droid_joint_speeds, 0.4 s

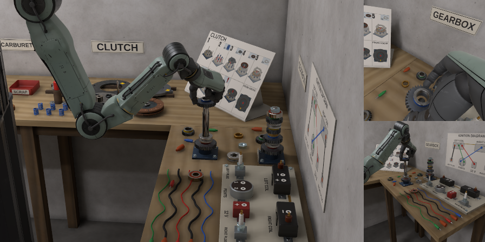R joints 7 13 122 27 -97 9, 590 74 1094, -2 42 -91, 100 8 1, 38, tips 21 17 149, 20 95 150, 8 54 75, -14 52 67. Torso joints 752. Base. Camera 312 -1552 1786, 11 90 -42, 99 -12 -1

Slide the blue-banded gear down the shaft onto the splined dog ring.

[0.00, -0.10, -0.10, -0.01, 0.18, -0.09, 0.81, 0.000, 0.000, 0.000, 0.000, 0.000, 0.000, 0.000, 0.000, 0.000, 0.000, 0.000, 0.000, 0.000, 0.000, 0.000, 0.000]
